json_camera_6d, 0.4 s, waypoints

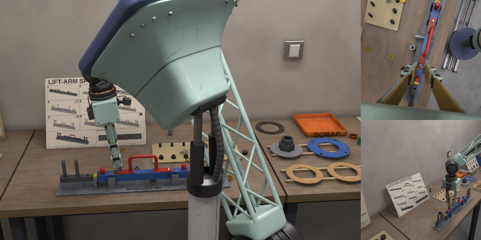R -225 136 1499, 11 90 43, 20 40 -89, 27. Base. Camera 869, 0 -91 -42
{"arm": {"position": [-0.225, 0.136, 1.499], "rotation": [0.973, -0.188, 0.135, 0.201, 0.399, -0.895], "gripper": 0.027}, "base": [0.000, 0.000, 0.000]}

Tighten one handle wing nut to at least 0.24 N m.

{"arm": {"position": [-0.224, 0.136, 1.499], "rotation": [0.637, -0.404, 0.657, 0.760, 0.188, -0.622], "gripper": 0.027}, "base": [0.000, 0.000, 0.000]}
